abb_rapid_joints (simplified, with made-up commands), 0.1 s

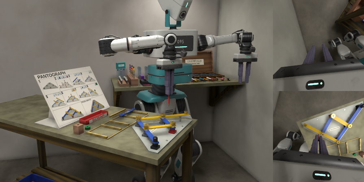R joints 90 58 -84 124 -86 96 60, 369 -231 169, 0 -1 -100, 11 -99 1, 6. L joints 116 76 -112 126 -83 89 29, 351 328 168, 0 0 -100, -32 -95 0, 31. Torso joints 322. Base. Camera 1338 -897 435, -87 44 -22, 45 89 -2
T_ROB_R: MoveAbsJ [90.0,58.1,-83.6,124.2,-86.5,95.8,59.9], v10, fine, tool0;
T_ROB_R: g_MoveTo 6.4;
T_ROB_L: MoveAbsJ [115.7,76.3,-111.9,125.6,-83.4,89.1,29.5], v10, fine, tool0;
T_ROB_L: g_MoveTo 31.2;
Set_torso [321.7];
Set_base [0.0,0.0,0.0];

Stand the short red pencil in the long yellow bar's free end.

T_ROB_R: MoveAbsJ [89.5,48.2,-83.6,120.6,-87.4,95.3,66.7], v400, fine, tool0;
T_ROB_R: g_MoveTo 0.0;
T_ROB_L: MoveAbsJ [115.7,76.4,-111.9,125.6,-83.3,89.1,29.4], v10, fine, tool0;
